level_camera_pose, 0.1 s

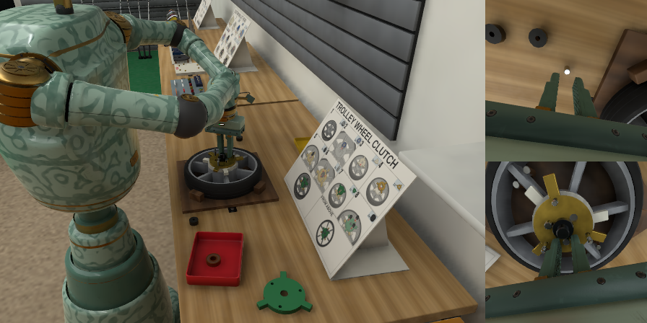R -59 599 1058, -1 100 0, -95 0 32, 16. L -56 646 1250, 0 100 -1, 20 -1 -98, 22. Base. Camera 679, -1 51 86, 100 1 0
R485650515499600500405500532016 L486662563500600499520499402022 B500500500

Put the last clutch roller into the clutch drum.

hold
